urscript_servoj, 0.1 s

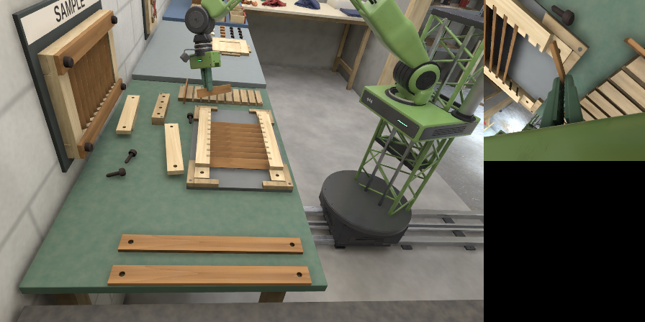R joints 13 48 88 26 56 116, 915 -114 76, -6 38 -92, 54 -76 -35, 5. Torso joints 608. Base. Camera 1204 900 564, -33 -73 -60, -94 34 11
servoj([0.2326, 0.8319, 1.5430, 0.4474, 0.9734, 2.0284])
rq_move(243)
set_torso([0.608])
set_base([0.000, 0.000, 0.0000])

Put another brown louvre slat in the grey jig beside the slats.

servoj([0.2340, 0.8223, 1.6058, 0.6235, 0.9676, 2.1330])
rq_move(255)
set_base([0.000, 0.000, 0.0001])
